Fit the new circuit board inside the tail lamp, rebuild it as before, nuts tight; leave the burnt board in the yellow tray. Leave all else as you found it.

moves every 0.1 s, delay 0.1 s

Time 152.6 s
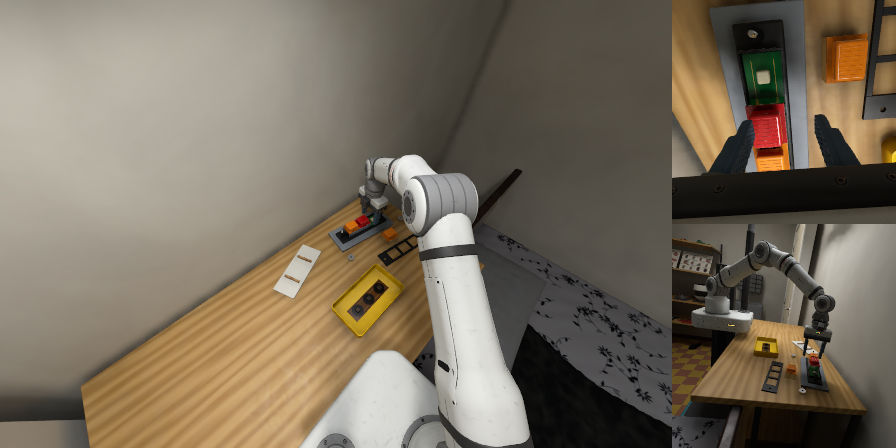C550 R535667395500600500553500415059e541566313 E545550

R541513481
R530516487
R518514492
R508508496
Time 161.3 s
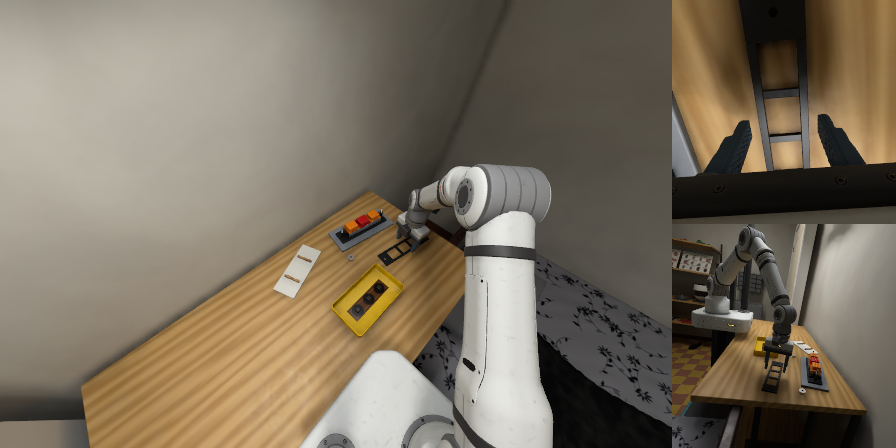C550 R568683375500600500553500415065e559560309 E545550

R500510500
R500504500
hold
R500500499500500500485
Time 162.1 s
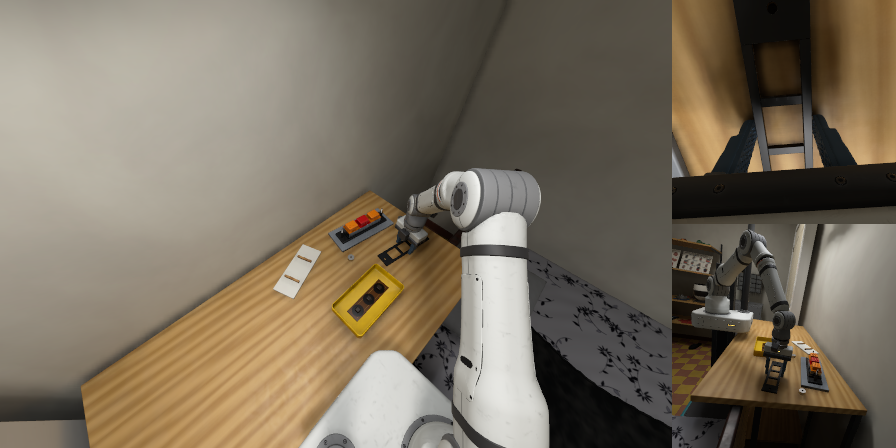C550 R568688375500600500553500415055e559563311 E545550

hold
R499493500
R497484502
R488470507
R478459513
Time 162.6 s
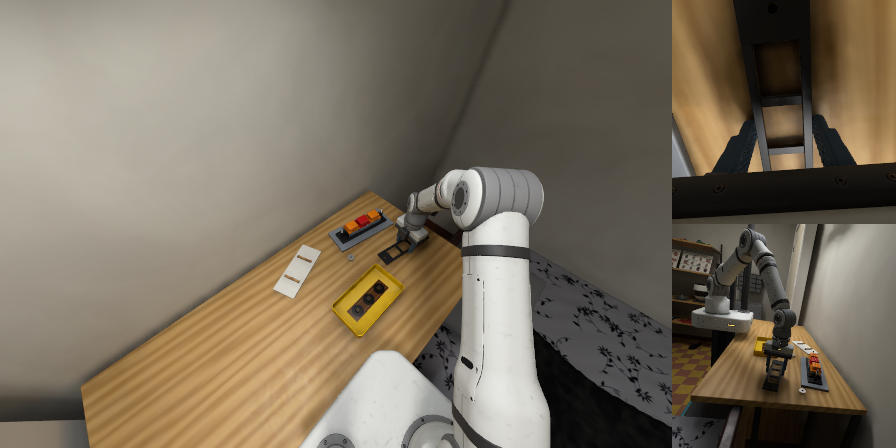C550 R568685376500600500553500415055e559561310 E545550

R464458520
R454464526
R447477530
R446489531
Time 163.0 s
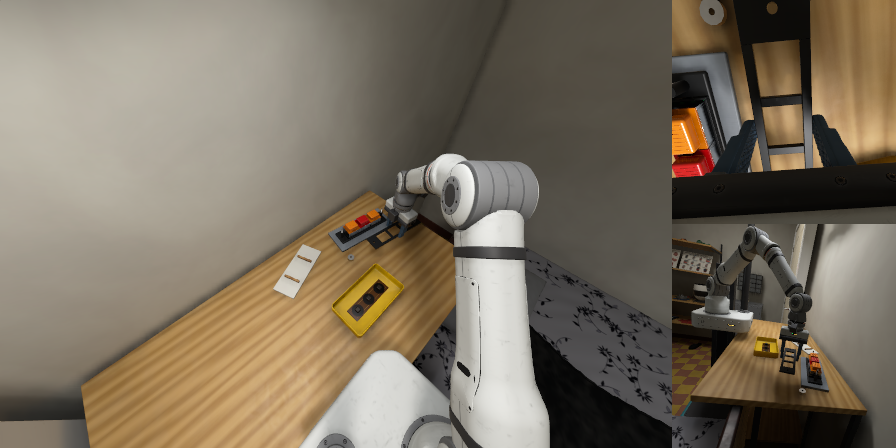C550 R553668384500600500553500415055e550557308 E545550

R450498528
R457501524
R470506517
R482509511
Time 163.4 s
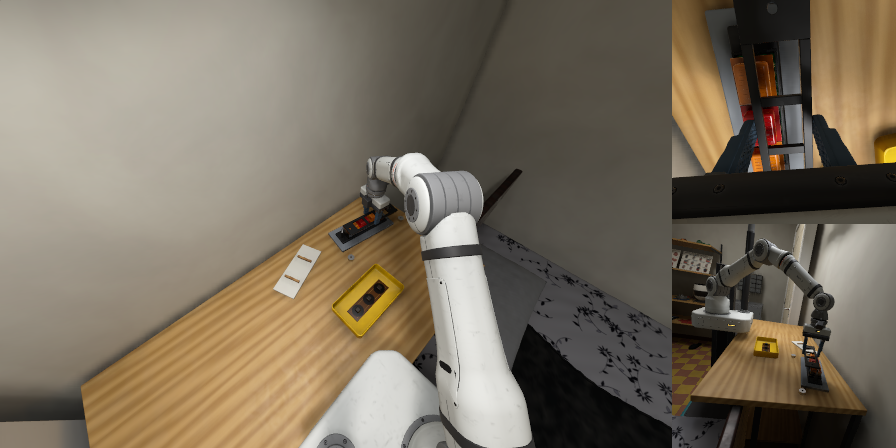C550 R532665396500600500553499415055e540566313 E545550

R492507505
hold
hold
hold
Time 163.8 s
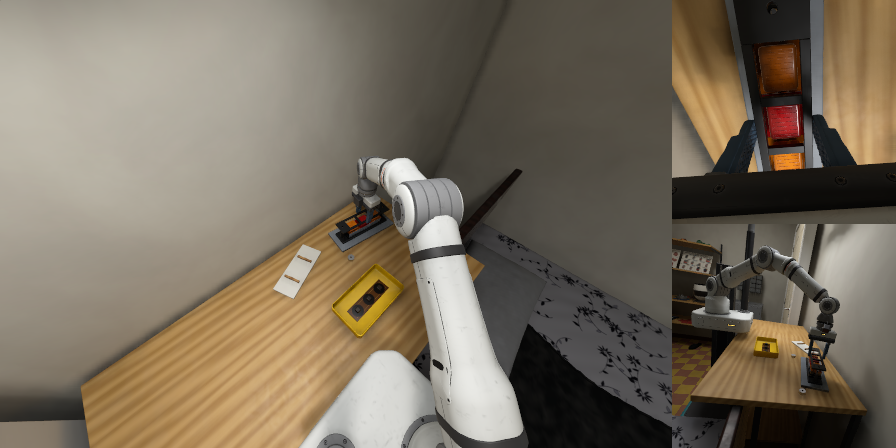C550 R527668399500600500553500415055e537571315 E545550

R500500500
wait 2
R500500500
R500503500
R499505500
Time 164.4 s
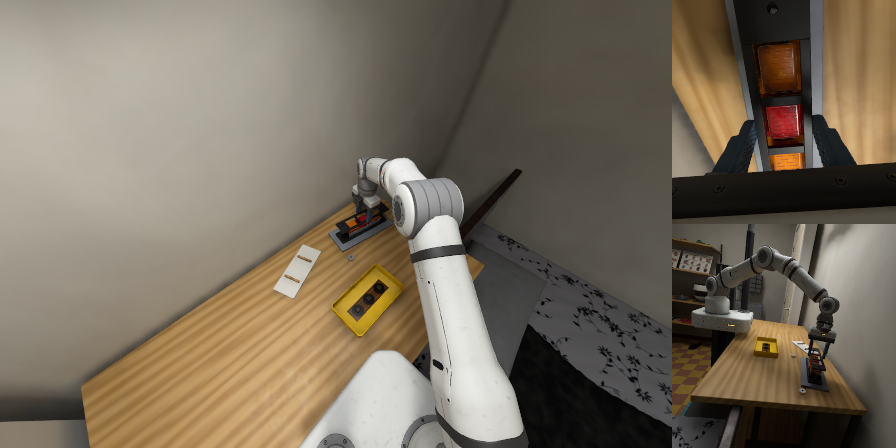C550 R527668399500600500553500415055e537571315 E545550

R499505499
R500504499
R500504500
R500504500
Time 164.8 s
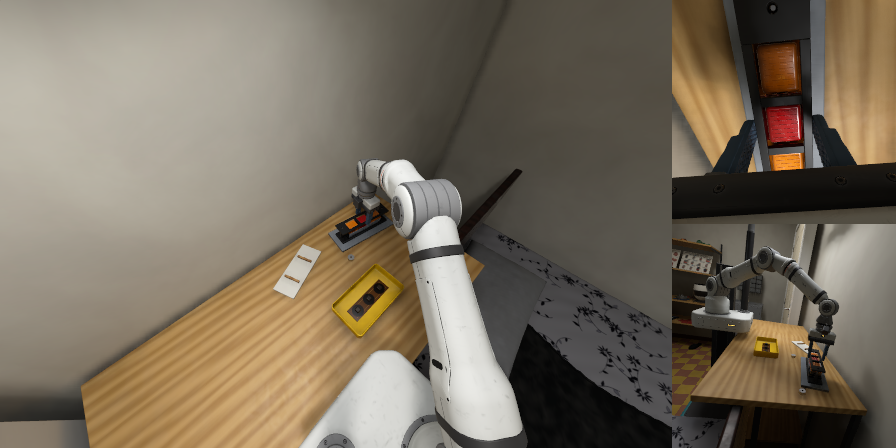C550 R527670399500600500553500415055e537572316 E545550

R500505500
R500505500
R500505500
R500505500
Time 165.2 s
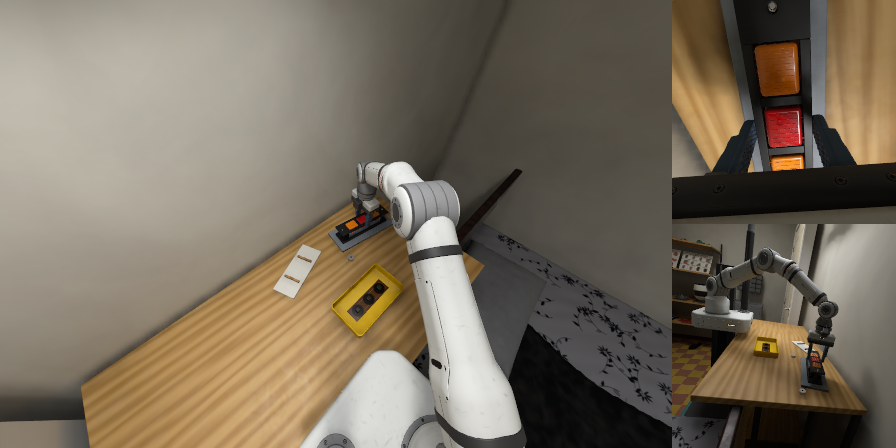C550 R527673399500600500553500415055e537573316 E545550

R500505500
R500503500
hold
R500500499
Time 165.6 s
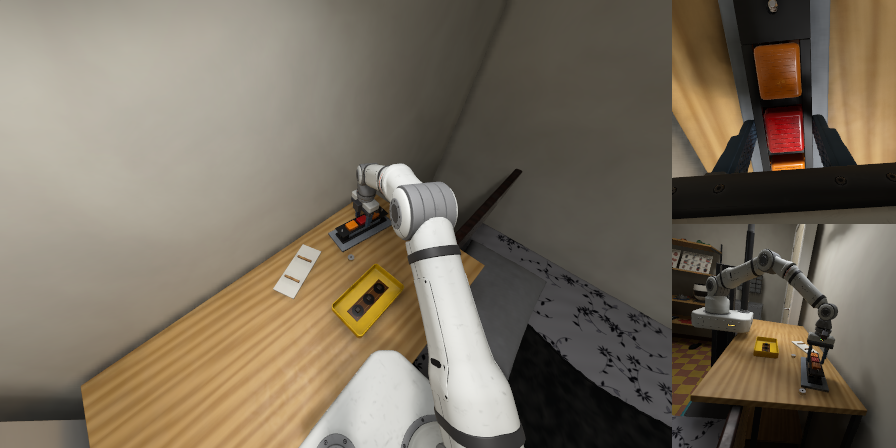C550 R527675399500600500553500415055e537574317 E545550

hold
hold
R500500500500500500510
hold
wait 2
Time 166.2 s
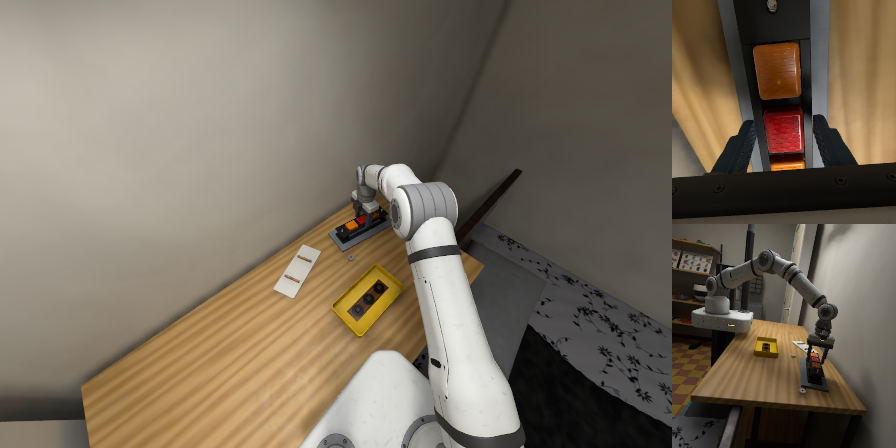C550 R527675399500600500553500415061e537574317 E545550

hold
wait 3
R500492500
R501485500
R503479501500499500500
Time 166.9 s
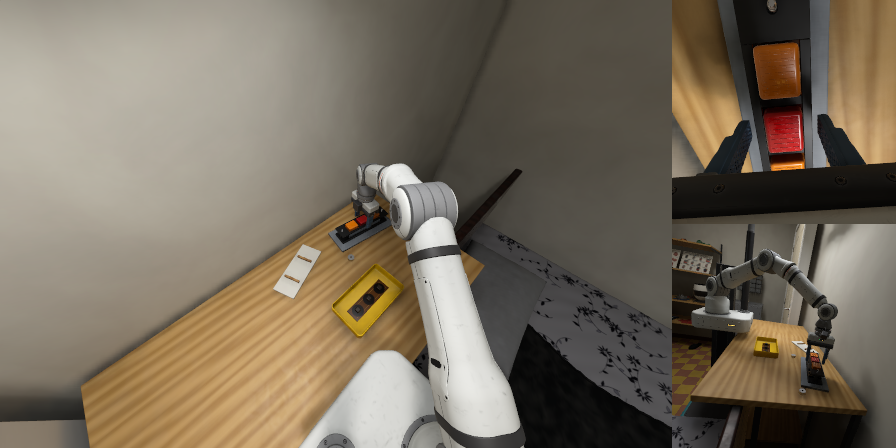C550 R527674399500600500553500415065e537574316 E545550

R508479502500497500471
R519485506500494500500
R532494509500489500500
R547500513500484500500
